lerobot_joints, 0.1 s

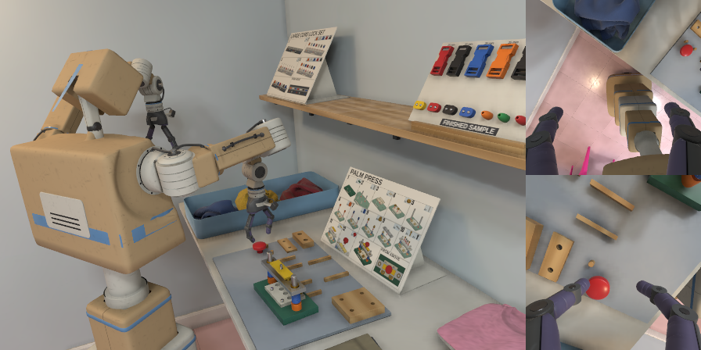R joints 98 21 -115 88 -66 7 -12, 423 -206 868, 0 2 -100, -98 19 0, 60, tips 0 -39 146, 0 38 147. L joints 140 12 -112 89 -83 48 -110, 377 159 1160, 0 0 -100, 0 -100 0, 126, tips 0 75 146, 0 -74 147. Torso joints 513. Base. Camera -624 -977 1497, 78 55 -30, 54 -83 -10
{"right_j1.pos": 98.0, "right_j2.pos": 21.5, "right_j3.pos": -115.5, "right_j4.pos": 88.5, "right_j5.pos": -65.9, "right_j6.pos": 7.4, "right_j7.pos": -11.8, "right_grip.pos": 47, "right_thumb_x.pos": 0.0, "right_thumb_y.pos": -38.7, "right_thumb_z.pos": 146.3, "right_index_x.pos": 0.0, "right_index_y.pos": 37.7, "right_index_z.pos": 146.5, "left_j1.pos": 140.3, "left_j2.pos": 11.9, "left_j3.pos": -111.8, "left_j4.pos": 88.7, "left_j5.pos": -83.1, "left_j6.pos": 47.8, "left_j7.pos": -109.8, "left_grip.pos": 100, "left_thumb_x.pos": 0.0, "left_thumb_y.pos": 74.6, "left_thumb_z.pos": 146.0, "left_index_x.pos": 0.0, "left_index_y.pos": -74.0, "left_index_z.pos": 146.6, "t1.pos": 512.5, "forward.pos": 0.0, "left.pos": 0.0, "turn_left.pos": 0.0}

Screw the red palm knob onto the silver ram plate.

{"right_j1.pos": 95.0, "right_j2.pos": 12.2, "right_j3.pos": -117.6, "right_j4.pos": 74.7, "right_j5.pos": -64.3, "right_j6.pos": 10.2, "right_j7.pos": -18.4, "right_grip.pos": 47, "right_thumb_x.pos": 0.0, "right_thumb_y.pos": -39.0, "right_thumb_z.pos": 146.3, "right_index_x.pos": 0.0, "right_index_y.pos": 37.5, "right_index_z.pos": 147.3, "left_j1.pos": 140.3, "left_j2.pos": 11.9, "left_j3.pos": -111.8, "left_j4.pos": 88.8, "left_j5.pos": -83.1, "left_j6.pos": 47.9, "left_j7.pos": -109.8, "left_grip.pos": 100, "left_thumb_x.pos": 0.0, "left_thumb_y.pos": 74.6, "left_thumb_z.pos": 146.0, "left_index_x.pos": 0.0, "left_index_y.pos": -74.0, "left_index_z.pos": 146.6, "t1.pos": 512.5, "forward.pos": 0.0, "left.pos": -0.1, "turn_left.pos": 0.0}
